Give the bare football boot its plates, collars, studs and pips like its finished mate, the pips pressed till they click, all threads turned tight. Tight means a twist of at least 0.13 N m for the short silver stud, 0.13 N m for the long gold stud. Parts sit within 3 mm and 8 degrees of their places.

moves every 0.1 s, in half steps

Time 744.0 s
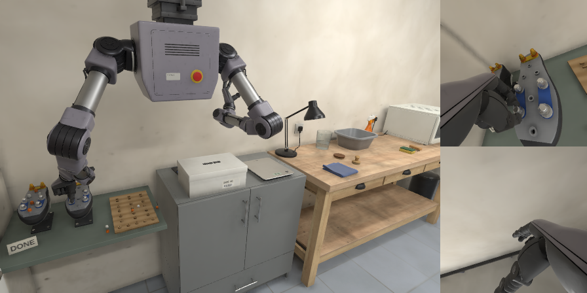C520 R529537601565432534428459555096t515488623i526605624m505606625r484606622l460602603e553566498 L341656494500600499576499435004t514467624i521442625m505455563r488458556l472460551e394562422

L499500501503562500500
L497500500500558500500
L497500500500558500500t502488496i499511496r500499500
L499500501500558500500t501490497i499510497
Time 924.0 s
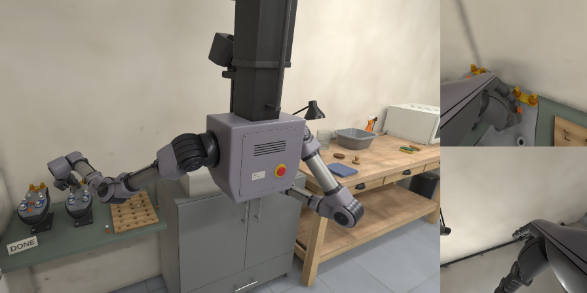C520 R599607554564432535427459554096t515488623i526605624m505606625r484606622l460602603e626636451 L330658528532582547591487461002t515467625i521443626m505456568r488459560l473461555e408621454

L500506500
hold
hold
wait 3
Lt500497499i500503499
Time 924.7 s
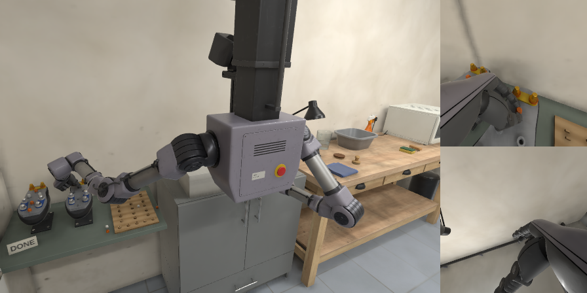C520 R599607554564432535427459554096t515488623i526605624m505606625r484606622l460602603e626636451 L330659528532582547591487461002t515467625i521444626m505456568r488459560l473461555e408621454

Lt499500500i500501500
Lt500501500i500499500
hold
Lt501501500i500499500
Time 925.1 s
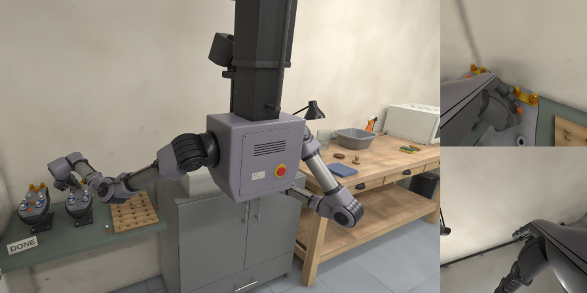C520 R599607554564432535427459554096t515488623i526605624m505606625r484606622l460602603e626636451 L330659528532582547591487461005t515469625i521442627m505456568r488459560l473461555e408621454

Lt500501500i500499500
Lt500505500i500495500
Lt500506499i501493499m500500503r500501503l500501502
Lt500503499m500500505r500501505l500501503
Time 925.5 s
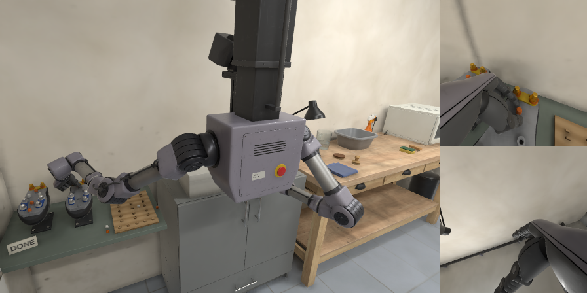C520 R599607554564432535427459554096t515488623i526605624m505606625r484606622l460602603e626636451 L330659528532582547591487461011t515473625i522438626m505456569r489459561l473461555e408621454

Lt500499500m500500505l500501504
Li500499500r500500503
hold
Li500501500m500500501r500500501
hold
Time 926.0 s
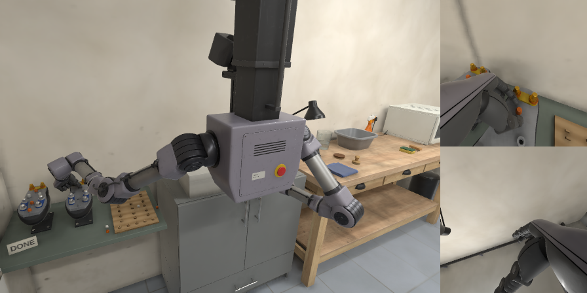C520 R599607554564432535427459554096t515488623i526605624m505606625r484606622l460602603e626636451 L330659528532582547591487461011t515472625i522435626m505456574r489460566l473462559e408621454

L500494500
L499488499
L508484500497506503500
L525480506494516508500
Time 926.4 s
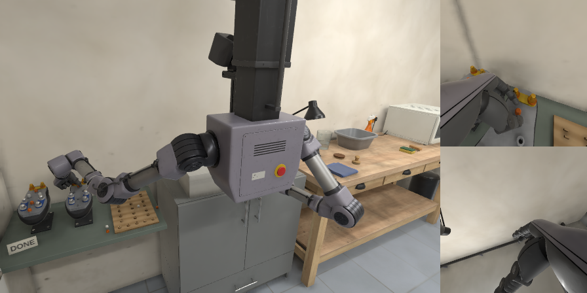C520 R599607554564432535427459554096t515488623i526605624m505606625r484606622l460602603e626636451 L331656528532583545590488459011t515472625i522436626m505456574r489460566l473462559e408621454

L553486516491528517500
L583496526488540522500
L601508531489544524500
L605516535489544524500
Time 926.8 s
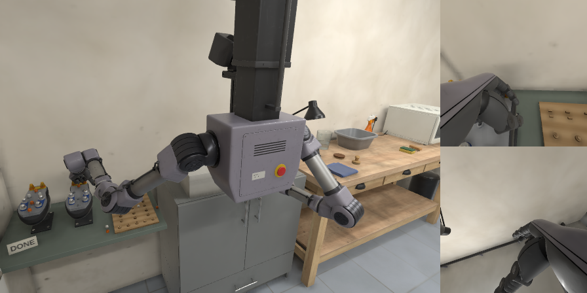C520 R599607554564432535427459554096t515488623i526605624m505606625r484606622l460602603e626636451 L349656533527591530577498436011t515472625i522436626m505456574r489460566l473462559e412628449

L608524535488544522500
L605528535488542522500
L601534534490542521500
L600542532490540521500
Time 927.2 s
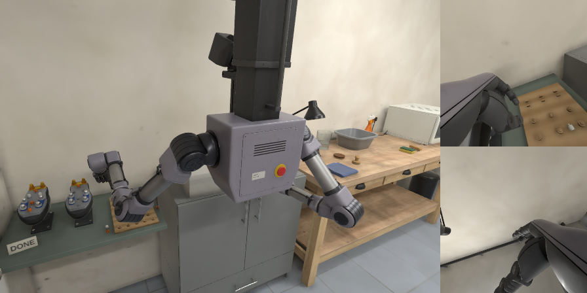C520 R599607554564432535427459554096t515488623i526605624m505606625r484606622l460602603e626636451 L370663540518597515553503415011t515472625i522436626m505456574r489460566l473462559e422638451

L597550532488538519500
L590556531490536518500
L584570528490536518500
L572578523491532517500
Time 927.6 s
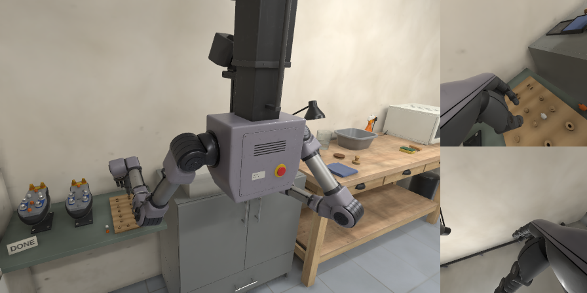C520 R599607554564432535427459554096t515488623i526605624m505606625r484606622l460602603e626636451 L389676545506600504529502404011t515472625i522436626m505456574r489460566l473462559e438647458

L555578517494526514500
L532566511495518510500
L513548505497510506500
L504534502
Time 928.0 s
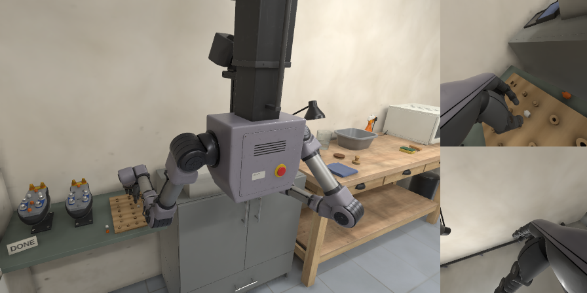C520 R599607554564432535427459554096t515488623i526605624m505606625r484606622l460602603e626636451 L395688547500600500517500401011t515472625i522436626m505456574r489460566l473462559e447650461

L501520499
hold
hold
L499500501
hold
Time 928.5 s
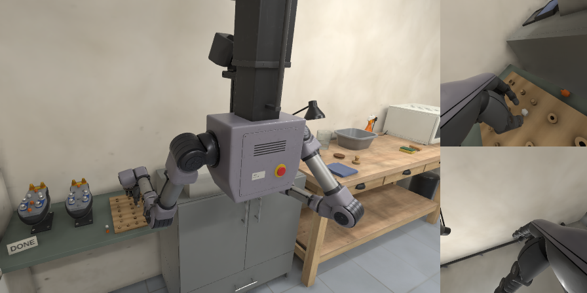C520 R599607554564432535427459554096t515488623i526605624m505606625r484606622l460602603e626636451 L395691547500600500517500401011t515472625i522436626m505456574r489460566l473462559e447651461

hold
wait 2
L503508500500502500500
L507518502
L508524503500502500500
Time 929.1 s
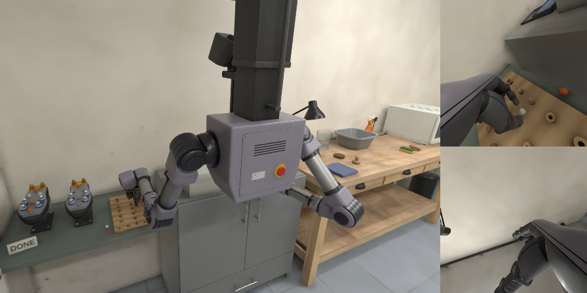C520 R599607554564432535427459554096t515488623i526605624m505606625r484606622l460602603e626636451 L396693547500600500516500401011t515472625i522436626m505456574r489460566l473462559e448651461

L506522503500502500500
L501518501
L500514500
L500510500
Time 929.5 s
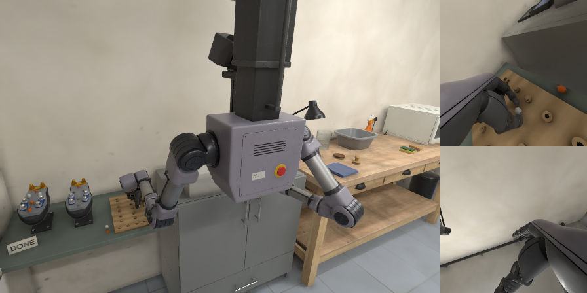C520 R599607554564432535427459554096t515488623i526605624m505606625r484606622l460602603e626636451 L396697548500600500515500401011t515472625i522436626m505456574r489460566l473462559e448651461

L500508500
L500504500
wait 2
Lt500495500i500504500
Lt500494500i500505500
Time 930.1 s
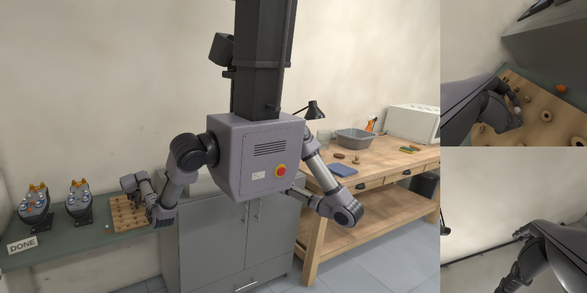C520 R599607554564432535427459554096t515488623i526605624m505606625r484606622l460602603e626636451 L396697548500600500515500401010t515472625i522437626m505456574r489460566l473462559e449651461

Lt500493500i500505500
Lt500492499i500506500
Lt500491499i500506500
Lt500495499i500502500
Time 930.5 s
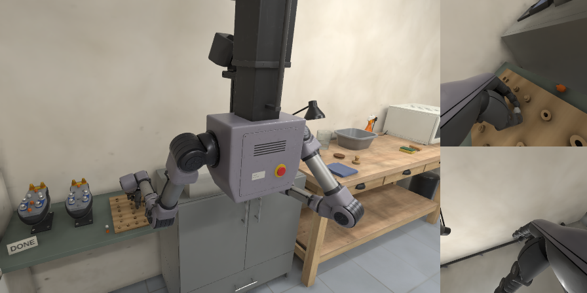C520 R599607554564432535427459554096t515488623i526605624m505606625r484606622l460602603e626636451 L396697548500600500515500401004t515468626i521442626m505456574r489460566l473462559e449651461

Lt501492498i500505498m500500499r500500499
Lt501491497i499506497m500500497r500500497l500500498
Lt501489497i499508497
Lm500500497r500500497l500500497
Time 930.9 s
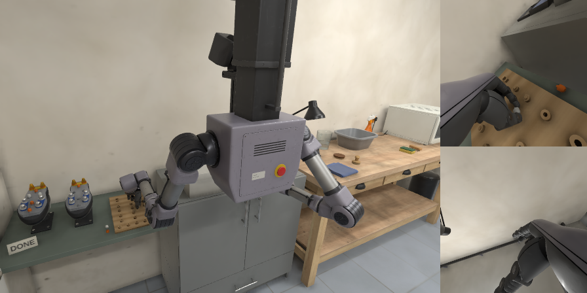C520 R599607554564432535427459554096t515488623i526605624m505606625r484606622l460602603e626636451 L396697548500600500515500401002t514467625i521443626m505456572r489460563l473462558e449651461

Lm500500497r500500497
hold
Lt502491498m500500497r500499498l500499498
hold
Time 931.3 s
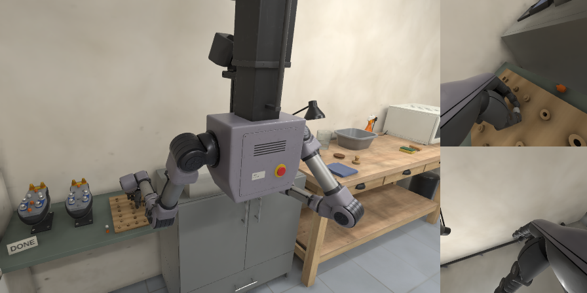C520 R599607554564432535427459554096t515488623i526605624m505606625r484606622l460602603e626636451 L396697548500600500515500401002t514466625i521443626m505456568r489460560l473462555e449651461

L500498500
L500492500
L500486500t503493498i499507498
L497482506500496500500t503494498
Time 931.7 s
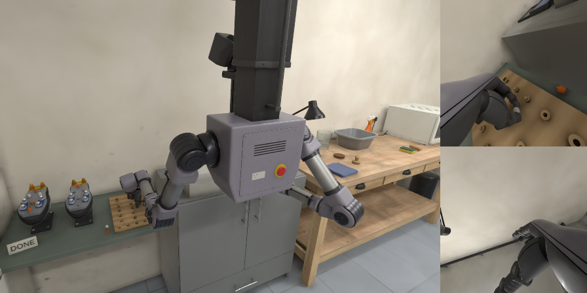C520 R599607554564432535427459554096t515488623i526605624m505606625r484606622l460602603e626636451 L396696548500600500515500401002t514466625i521442626m505456567r488459560l473461554e448651461

L490480515500486500500
L482482528497472500500m500500501r500500501
L479488539497460500500
L479494550500454500500
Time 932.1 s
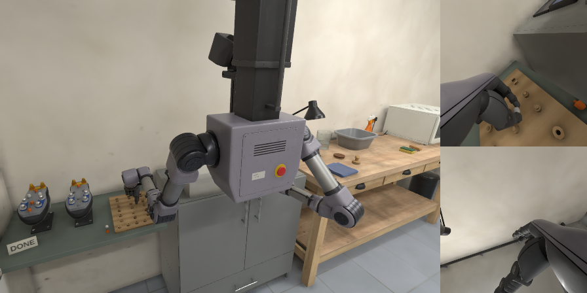C520 R599607554564432535427459554096t515488623i526605624m505606625r484606622l460602603e626636451 L393692553501600499534499406002t515466625i521442626m505456568r488459560l473461554e450649468

L481502556501454501500
L487510556503458503500
L496516548503470506500
L501518533503482506500t502492498i499508497
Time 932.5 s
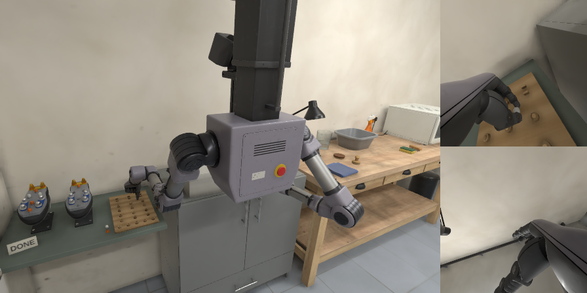C520 R599607554564432535427459554096t515488623i526605624m505606625r484606622l460602603e626636451 L390694564500600500559500419002t515466625i521442626m505456568r488459560l473461554e453644480

L501518513i499509497m500500499r500500499
L499514501t502493499i499507498
L499510499
L500508500m500500501
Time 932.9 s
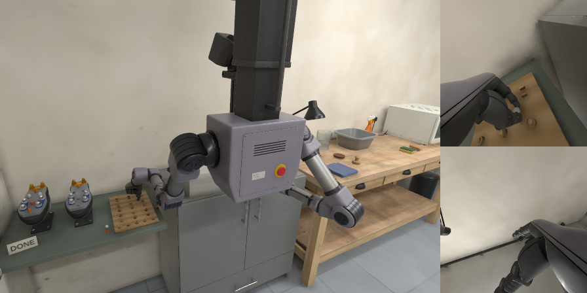C520 R599607554564432535427459554096t515488623i526605624m505606625r484606622l460602603e626636451 L390697566498600501562502421002t515466625i521442626m505456567r488459560l473461554e454643481

Lr500500501
hold
L501504499
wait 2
Lt501496499i500504499
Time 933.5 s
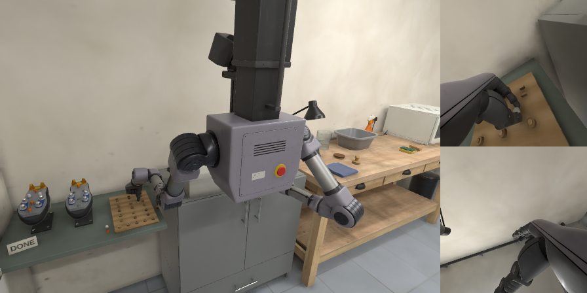C520 R599607554564432535427459554096t515488623i526605624m505606625r484606622l460602603e626636451 L390697566498600501562502421002t515467625i521443626m505456568r488459561l473461554e454643482

Lt500501500i500501500
Li500499500
Lt500501500
Lt500501500i500499500
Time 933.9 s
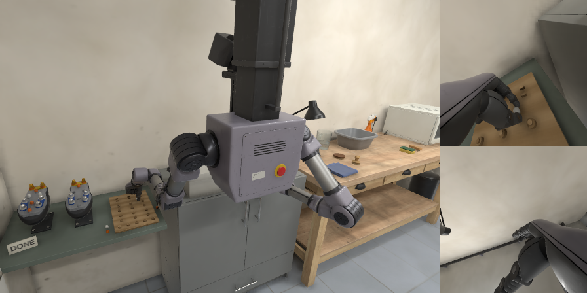C520 R599607554564432535427459554096t515488623i526605624m505606625r484606622l460602603e626636451 L390697566498600501562502421004t514467625i521441627m505456568r488459561l473461554e454643482

Lt500502500i500499500
Lt500506500i500495499
Lt501509500i501492499m500500503r500501503l500501503
Lt501509499i501495499m500500504r500501504l500501504
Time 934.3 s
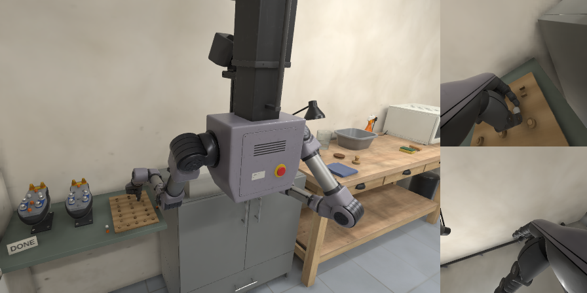C520 R599607554564432535427459554096t515488623i526605624m505606625r484606622l460602603e626636451 L390697566498600501562502421008t515470625i522436626m505456569r489459561l473462555e454643482

Li500499500m500500504r500501504l500501504
Lm500500503
hold
Lt500498501r500500501l500500501
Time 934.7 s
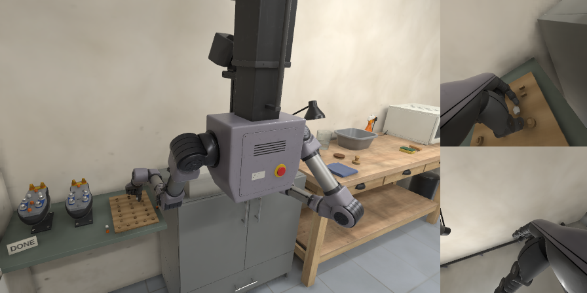C520 R599607554564432535427459554096t515488623i526605624m505606625r484606622l460602603e626636451 L390697566498600501562502421016t515476624i522435626m505456574r489460565l473463559e454643481

Lt500497500i500505499
Lt500494499i499507498m500500497r500499498l500499498
Lt500494499r500500497l500500497
Lm500500497r500500497
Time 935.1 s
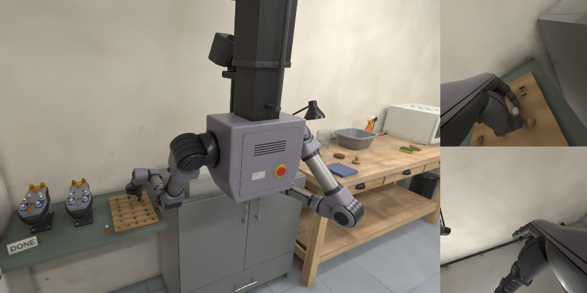C520 R599607554564432535427459554096t515488623i526605624m505606625r484606622l460602603e626636451 L390697566499600501562502421010t515473624i522441624m505456571r489460563l473462557e454643481

L499500501m500500497r500500497l500500498
L499496501m500500497r500500497l500500498
L499490501t500500501i501494502m500500505r500500504l500500503
L501476499501506501500m500500506l500500504
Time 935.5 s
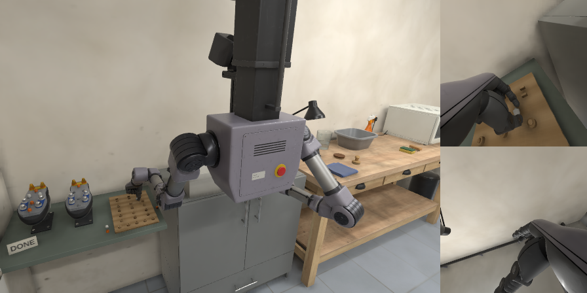C520 R599607554564432535427459554096t515488623i526605624m505606625r484606622l460602603e626636451 L390696566498600501561502421009t515471624i522438625m505457572r489460564l473463557e454643481

L502460496501518507500
L502448490504534516500m500500501
L502448487505548526500
L505456487506554530500
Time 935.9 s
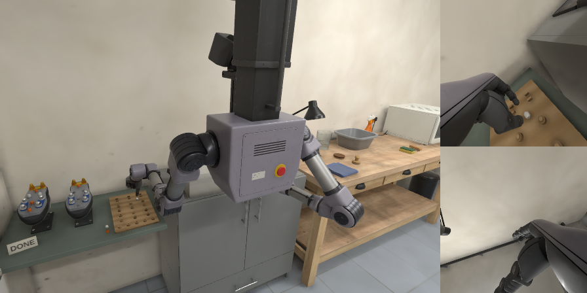C520 R599607554564432535427459554096t515488623i526605624m505606625r484606622l460602603e626636452 L390686564485599506536511408011t515472625i522436626m505456574r489460566l473462559e454647476

L506464489508556534500
L506468489507554537500
L507474490509550538500
L507474493512550541500
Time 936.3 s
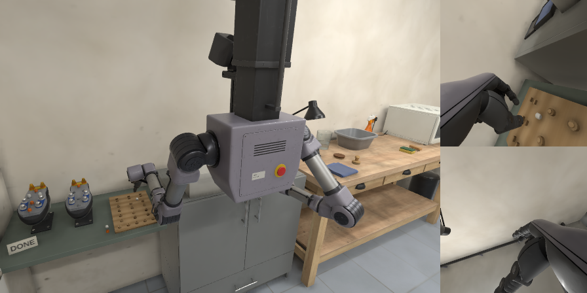C520 R599607554564432535427459554096t515488623i526605624m505606625r484606622l460602603e626636452 L391679562464590522494521402011t515472625i522436626m505456574r489460566l473462559e454651467

L509476495513546543500
L509476495513544546500
L510478496514542547500
L510480499514536544500
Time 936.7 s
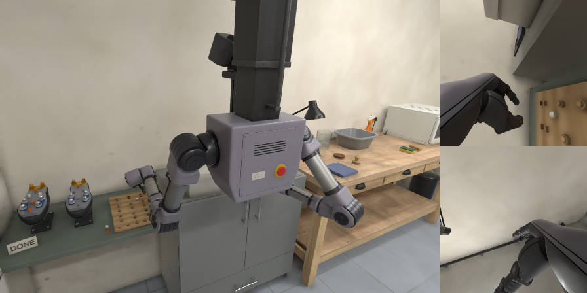C520 R599607554564432535427459554096t515488623i526605624m505606625r484606622l460602603e626636451 L392673562446571545456522413011t515472625i522436626m505456574r489460566l473462559e453654458

L506486500512526536500
L503494500509516524500
L501498501507512516500
L501500501503506509500
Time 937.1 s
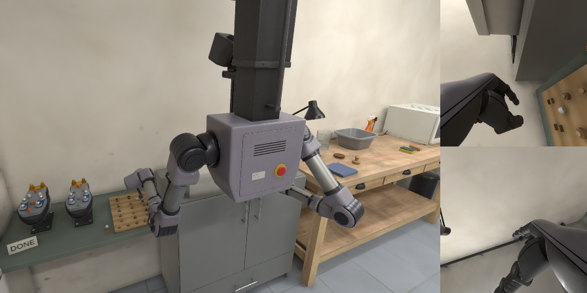C520 R599607554564432535427459554096t515488623i526605624m505606625r484606622l460602603e626636451 L393671563441559556443518420011t515472625i522436626m505456574r489460566l473462559e453655453

L500500500501502504500
hold
hold
hold
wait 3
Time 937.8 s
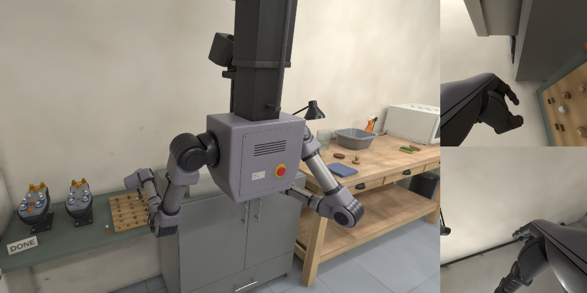C520 R599607554564432535427459554096t515488623i526605624m505606625r484606622l460602603e626636451 L393671563441558556442518420011t515472625i522436626m505456574r489460566l473462559e453655453

L497524500499506499500
L496548498497510497500
L494558497496512496500
L496556498496512496500
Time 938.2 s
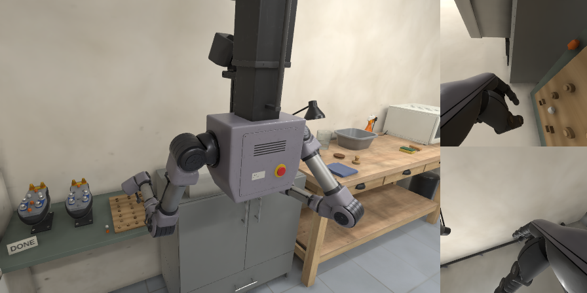C520 R599607554564432535427459554096t515488623i526605624m505606625r484606622l460602603e626636451 L392679563445560558438518424011t515472625i522436626m505456574r489460566l473462559e450654452

L493554501497512497500
L493554504497512497500
L493556504496512496500
L493550504496510496500
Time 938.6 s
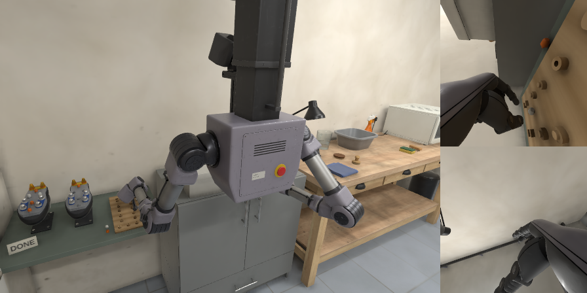C520 R599607554564432535427459554096t515488623i526605624m505606625r484606622l460602603e626636451 L391691564452563561432518429011t515472625i522436626m505456574r489460566l473462559e445652455

L494536503497506497500
L496520504
L497512503
L500510503
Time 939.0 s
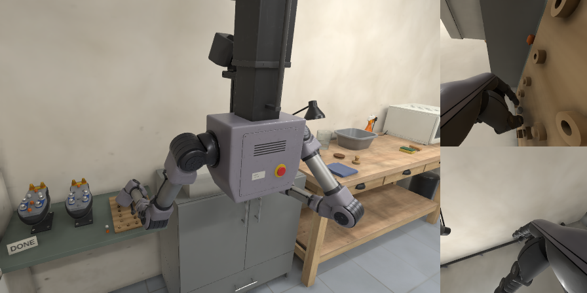C520 R599607554564432535427459554096t515488623i526605624m505606625r484606622l460602603e626636451 L390697564454564562430518430011t515472625i522436626m505456574r489460566l473462559e443650458

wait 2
L500502500
hold
Lt501497500i500503500
Lt501494500i500506500
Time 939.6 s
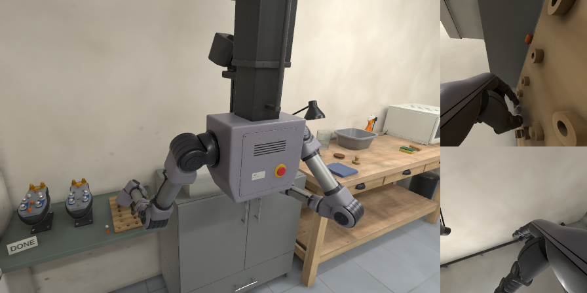C520 R599607554564432535427459554096t515488623i526605624m505606625r484606622l460602603e626636451 L390697564454564562430518430010t514471625i522436626m505456574r489460566l473462559e443650458

Lt501494500i500507500
Lt501493500i499507500
Lt500494500i499508499
Lt501497499i500505498
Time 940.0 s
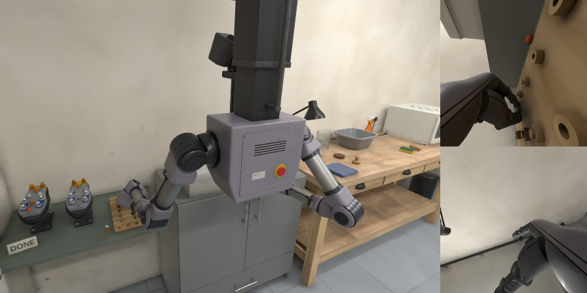C520 R599607554564432535427459554096t515488623i526605624m505606625r484606622l460602603e626636451 L390697565455564562430518431002t514466625i521441627m505456574r489460566l473462559e443650458

Lt501494497i499508496m500500497r500500498l500500498
L499502499499500501500r500500497
Lt501492498i499510497m500500497r500500497l500500497
Lm500500497r500500497
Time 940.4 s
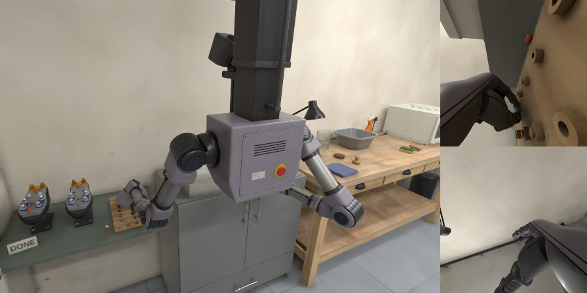C520 R599607554564432535427459554096t515488623i526605624m505606625r484606622l460602603e626636451 L390697565454564562430517430001t514465624i521442626m505456571r489460564l473462558e443650458

Lt502493499i499509498m500500497r500500497l500500498
L500502500m500500497l500499498
Li499509497r500499498
Lt502492498m500500498l500499498
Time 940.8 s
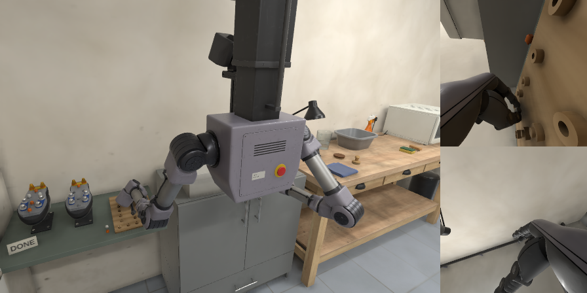C520 R599607554564432535427459554096t515488623i526605624m505606625r484606622l460602603e626636451 L390697564454564562430517430001t514465625i521443627m505456568r489459560l473461554e443650458

L500500500r500499499
L500496497
L502490496t502493498i499508497
L503482494i499507498m500500501l500500501
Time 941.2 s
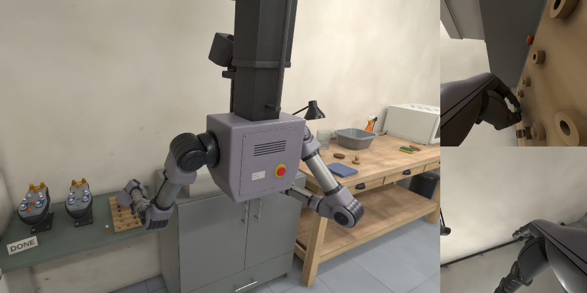C520 R599607554564432535427459554096t515488623i526605624m505606625r484606622l460602603e626636451 L390696564454564562430517430001t514465625i521443626m505456566r488458559l473461553e443650457

L499466493500496494500r500500501
L493452490499490484500
L478440480498480472500m500500501
L464432471495472460500
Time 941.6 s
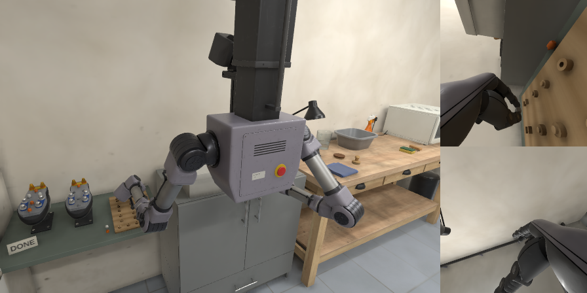C520 R600607554564432535427459554096t515488623i526605624m505606625r484606622l460602603e626636452 L389687561457570558438524425001t514465625i521442627m505456567r488458560l473461554e442651453

L453430462494466453500
L446432457496464449500
L440440455494462448500
L436444453496460446500
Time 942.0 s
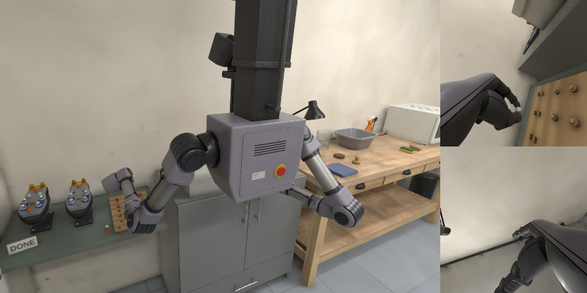C520 R599607554564432535426459554096t515488623i526605624m505606625r484606622l460602603e626636452 L378674552472585545471537412001t514465625i521442627m505456568r488458560l473461554e433646446

L435450454496462446500
L438454454494464448500
L435456454494462448500
L433460453494460448500t503494498
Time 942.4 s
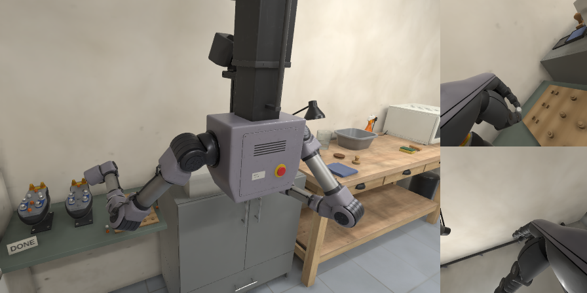C520 R599607554564432535426459554096t515488623i526605624m505606625r484606622l460602603e626636452 L365664542496593537512537408001t514465625i521442627m505456568r488458560l473461554e421638440

L433466453494462448500
L435470452494462448500
L435472452494462448500
L435474452494462448500
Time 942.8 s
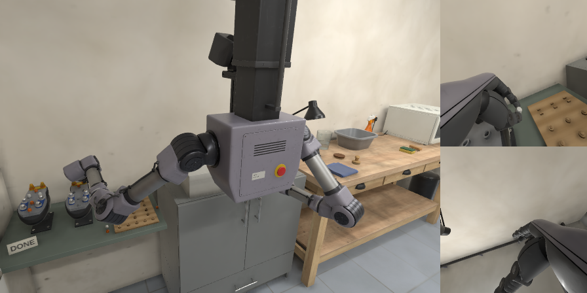C520 R599607554564432535426459554096t515488623i526605624m505606625r484606622l460602603e626636452 L352657531522591535549521415001t515466624i521443627m505456568r488458560l473461554e411628438

L436480456494462448500
L442486459494462450500
L458496468495470460500
L472502477497478470500
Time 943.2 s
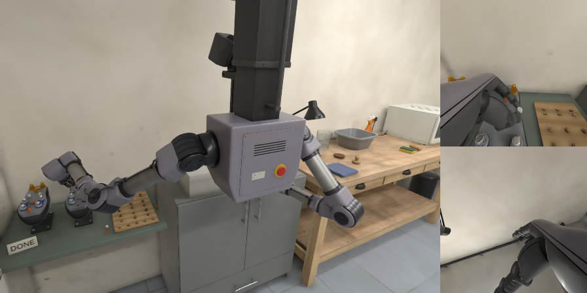C520 R599607554564432535426459554096t515488623i526605624m505606625r484606622l460602603e626636451 L341653523543580541573496431001t515466624i521443627m505456568r488458560l473461554e406620441

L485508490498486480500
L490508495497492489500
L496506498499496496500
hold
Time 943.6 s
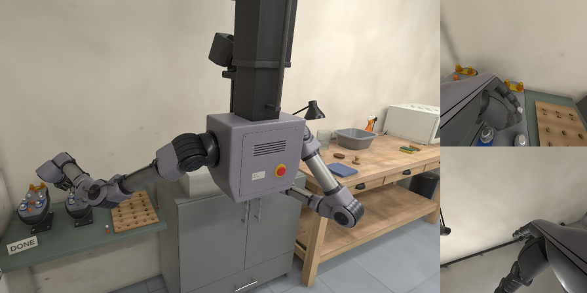C520 R599607554564432535427459554096t515488623i526605624m505606625r484606622l460602603e626636451 L339654521548576544577487437001t515466624i521443627m505456568r488458560l473461554e405618443

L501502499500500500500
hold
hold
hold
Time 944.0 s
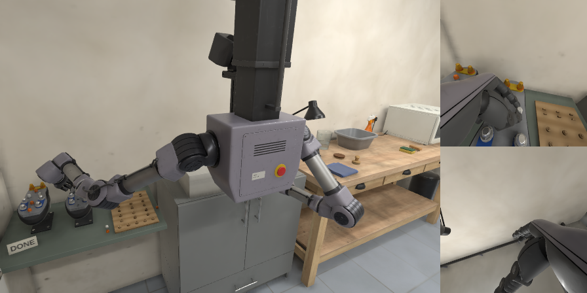C520 R599607554564432535427459554096t515488623i526605624m505606625r484606622l460602603e626636451 L339655521549576544577487437001t515466624i521443627m505456568r488458560l473461554e405618443

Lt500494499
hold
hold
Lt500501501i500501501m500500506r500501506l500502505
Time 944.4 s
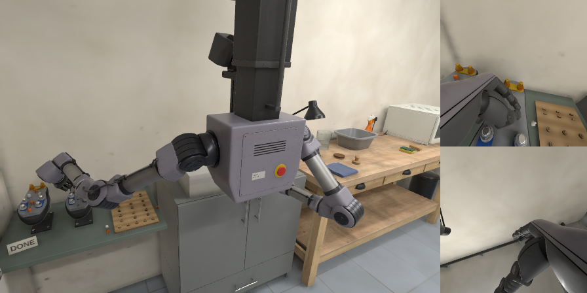C520 R599607554564432535427459554096t515488623i526605624m505606625r484606622l460602603e626636451 L339655521548576544577487437000t515461624i521448625m505456568r488458560l473461554e405618443

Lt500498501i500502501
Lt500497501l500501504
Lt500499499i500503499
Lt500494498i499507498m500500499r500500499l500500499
